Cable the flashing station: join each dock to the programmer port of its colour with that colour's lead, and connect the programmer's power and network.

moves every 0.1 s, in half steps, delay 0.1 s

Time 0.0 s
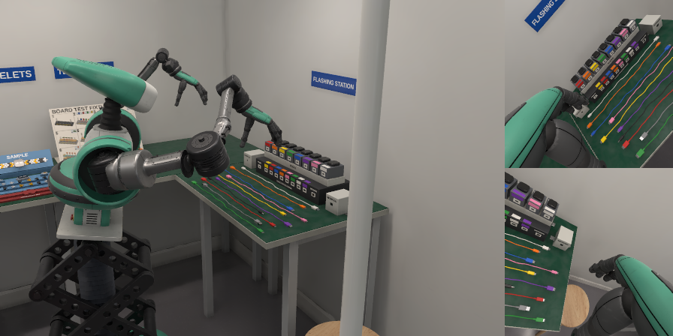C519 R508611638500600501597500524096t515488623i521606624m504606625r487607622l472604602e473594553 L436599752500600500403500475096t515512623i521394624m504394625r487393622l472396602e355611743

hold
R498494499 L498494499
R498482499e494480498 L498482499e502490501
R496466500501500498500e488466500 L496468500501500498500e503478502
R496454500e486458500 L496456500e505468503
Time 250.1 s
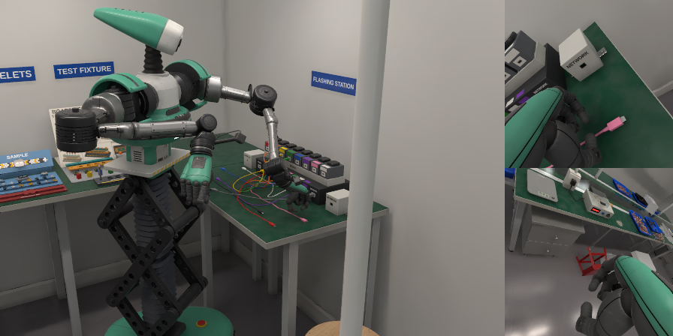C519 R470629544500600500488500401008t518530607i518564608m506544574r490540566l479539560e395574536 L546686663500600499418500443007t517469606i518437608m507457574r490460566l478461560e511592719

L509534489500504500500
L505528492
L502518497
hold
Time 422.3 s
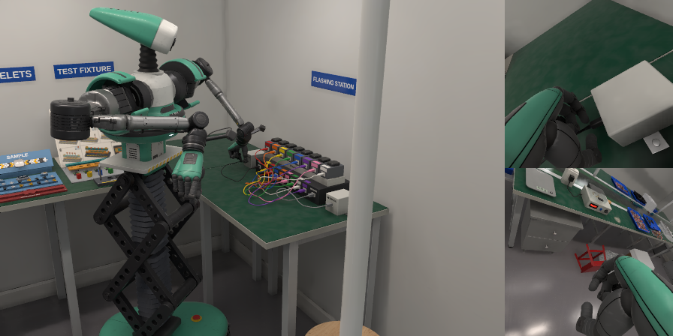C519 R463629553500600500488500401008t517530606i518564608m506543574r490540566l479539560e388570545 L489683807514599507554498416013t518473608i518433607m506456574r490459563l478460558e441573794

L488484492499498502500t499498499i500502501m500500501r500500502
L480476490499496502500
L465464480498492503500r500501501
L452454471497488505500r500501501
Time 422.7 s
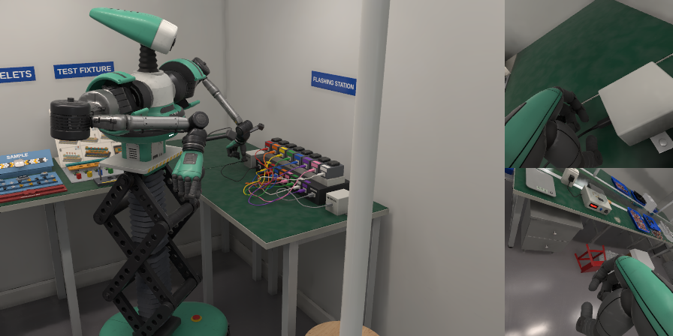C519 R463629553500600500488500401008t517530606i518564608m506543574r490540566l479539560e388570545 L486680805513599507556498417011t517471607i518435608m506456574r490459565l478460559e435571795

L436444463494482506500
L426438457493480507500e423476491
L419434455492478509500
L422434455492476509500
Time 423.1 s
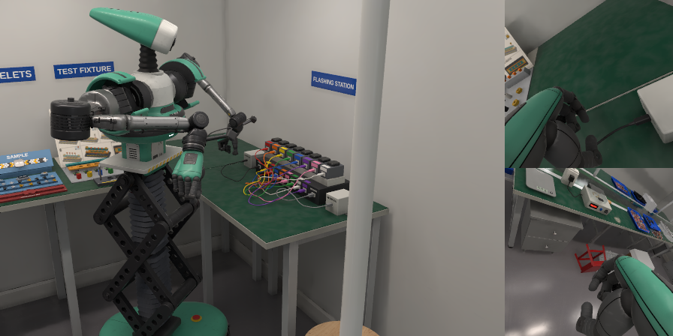C519 R463629553500600500488500401008t517530606i518564608m506543574r490540566l479539560e388570545 L470667796508600504567498426010t517471607i518435608m506456574r490460566l478460559e421566793

L428440461493478510500
L439450465495482508500
L454464475494486506500e470462483
L470476483
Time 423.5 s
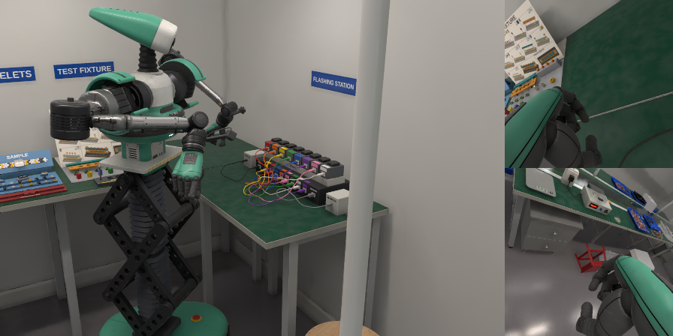C519 R463629553500600500488500401008t517530606i518564608m506543574r490540566l479539560e388569545 L458657790503600501575499434010t517471607i518435608m506456574r490460566l478460559e410559789

L485486493499496502500
L495496497
hold
hold
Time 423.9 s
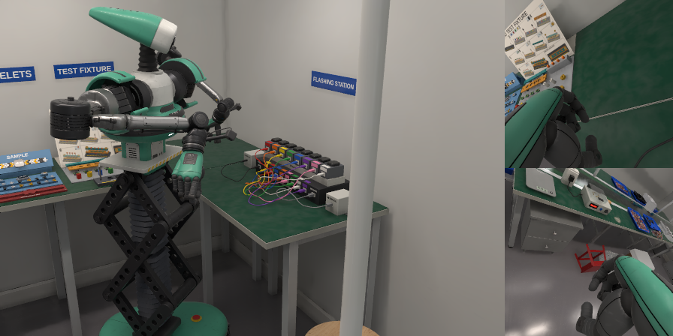C519 R463629553500600500488500401008t517530606i518564608m506543574r490540566l479539560e389569545 L455655788502600500577499437010t517471607i518435608m506456574r490460566l478460559e409557788

hold
hold
hold
hold
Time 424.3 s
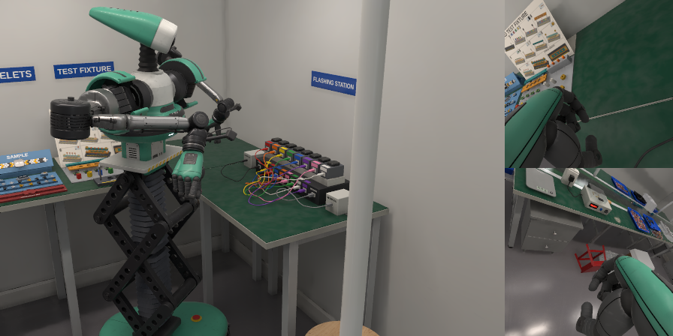C519 R463629553500600500488500401008t517530606i518564608m506543574r490540566l479539560e389569545 L455655788502600500577499437010t517471607i518435608m506456574r490460566l478460559e409557788

hold
hold
hold
hold
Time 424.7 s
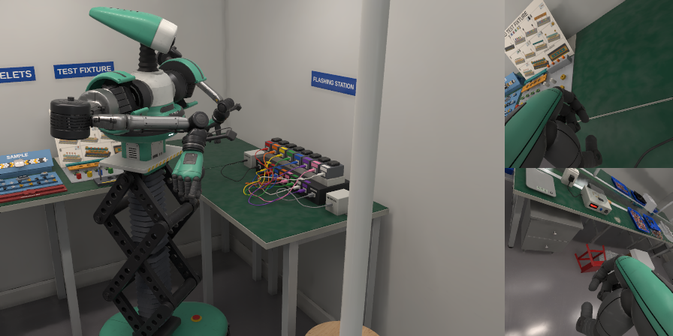C519 R463629553500600500488500401008t517530606i518564608m506543574r490540566l479539560e388569545 L455655788502600500577499437010t517471607i518435608m506456574r490460566l478460559e409557788

done
